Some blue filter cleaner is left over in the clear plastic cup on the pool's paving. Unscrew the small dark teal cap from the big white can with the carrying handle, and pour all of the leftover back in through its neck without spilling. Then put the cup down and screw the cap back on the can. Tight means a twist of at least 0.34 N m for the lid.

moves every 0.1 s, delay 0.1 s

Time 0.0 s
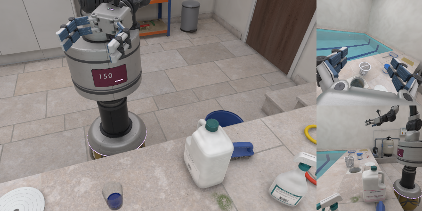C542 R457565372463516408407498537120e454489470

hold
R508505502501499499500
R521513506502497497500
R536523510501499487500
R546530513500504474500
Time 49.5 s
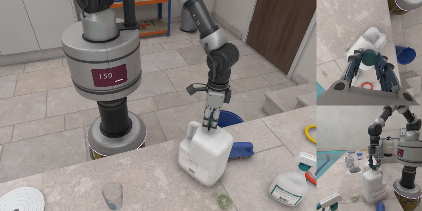C542 R545653402500600500534500594045e498534442

R499505499500562500500
R499505499501562500500
R499505499501562500500
R499505500500561500500
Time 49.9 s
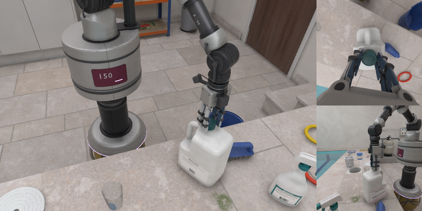C542 R545653402500600500593500537045e498534442

R499505500500556500500
R499505500500549500500
R499505499500532500500
hold
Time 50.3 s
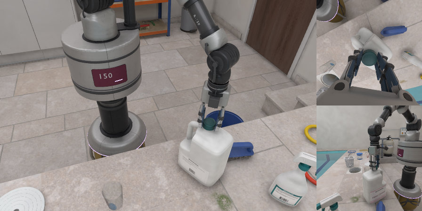C542 R545653402500600500592500462045e498535442

hold
hold
R499509500500502500500
R499512501500505500500
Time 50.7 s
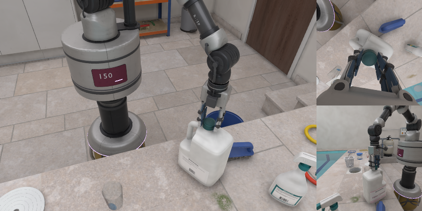C542 R545653402500600500587500451045e498535442

R498516501500512500500
R498520502500518500500
R498520502500523500500
R498521502500527500500
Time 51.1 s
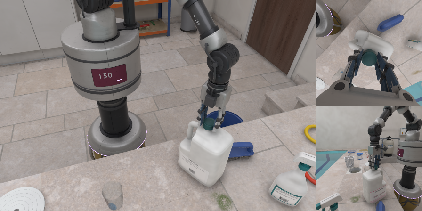C542 R545653402500600500579500439045e499535441

R498521502500528500500
R498521502500526500500
R498520502501523500500
R498520502501519500500
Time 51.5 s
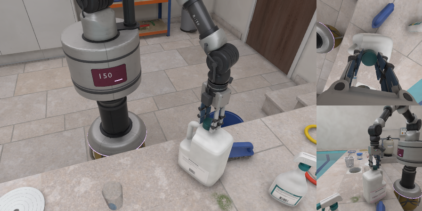C542 R545653402500600499554499416045e499535441

R498520502501516500500
R498520502501514500500
R498520502501512501500
R498520502501509501500
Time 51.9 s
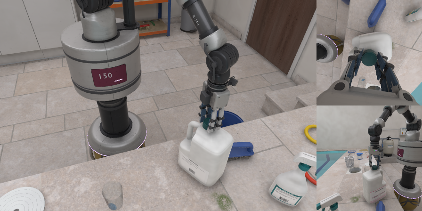C542 R545653402501600500536499407045e498535441

hold
hold
R499512501
R500505500501504501500
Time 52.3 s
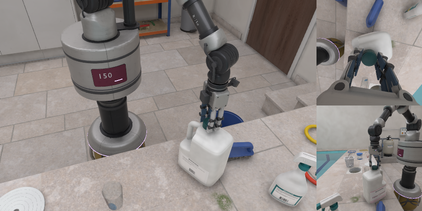C542 R545653402500600500530499405045e498535441

R500503500500508501500
R499502500500512500500
R498502500501517500500
R499502500501521501500
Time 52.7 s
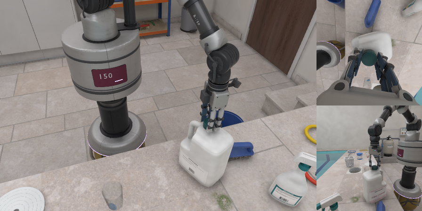C542 R545653402500600499522499402045e498534442

R500502501501522500500
R500502501501521500500
R499502501501518500500
R499502501501514500500
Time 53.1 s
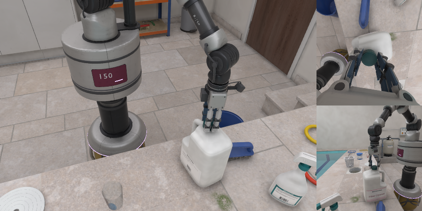C542 R545653402500600500495500400045e498534442

hold
hold
hold
R500502501501501500500
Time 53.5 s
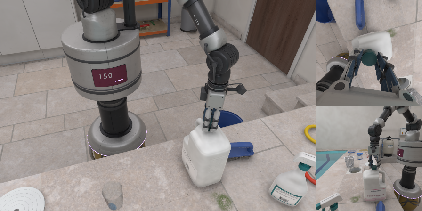C542 R545653402500600500483500401045e498534442

hold
hold
hold
hold
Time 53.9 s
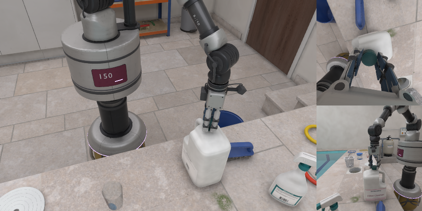C542 R545653402500600499483499401045e498534442

R500502501501501500515
hold
hold
R500500500
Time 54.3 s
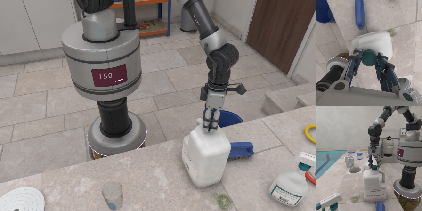C542 R545653402500600500482500402049e498535442

hold
hold
R500494500500500500520
R500483500
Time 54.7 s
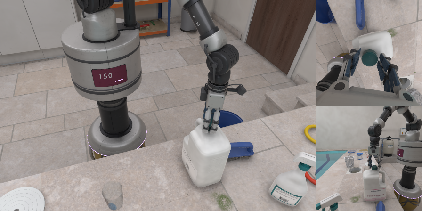C542 R545653402500600500482500402060e498535441

R499470500500500500537
R498458501
R493454506500500500539
R485458514
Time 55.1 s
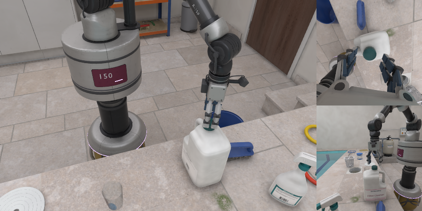C542 R545643402500600500482500402081e495528444

R479469520500500501530
R479480519
R485491514
R493497507
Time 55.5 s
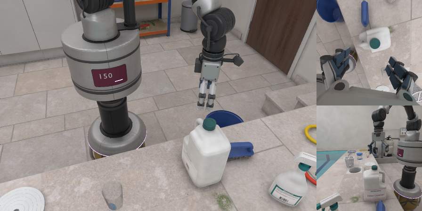C542 R538629409500600500482500402115e488514450

hold
R500500500
hold
hold
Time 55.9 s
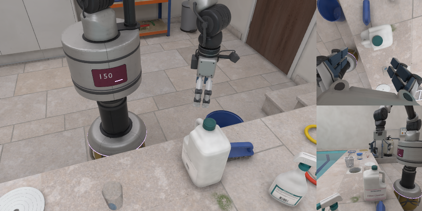C542 R536628410500600500482500402120e487512451

hold
hold
hold
hold
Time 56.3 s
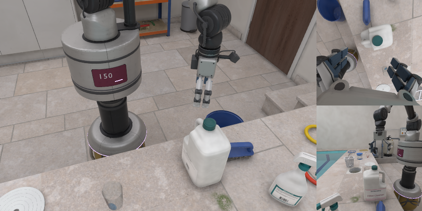C542 R536628410500600500482500402120e487513451

hold
hold
hold
hold
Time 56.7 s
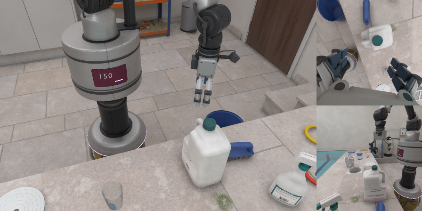C542 R536628410500600500482500402120e487513451

hold
hold
hold
hold
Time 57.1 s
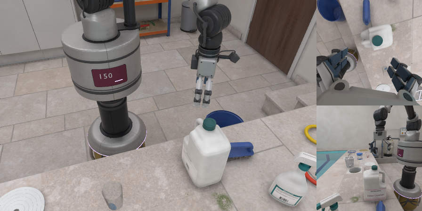C542 R536628410500600500482500402120e487513451

done
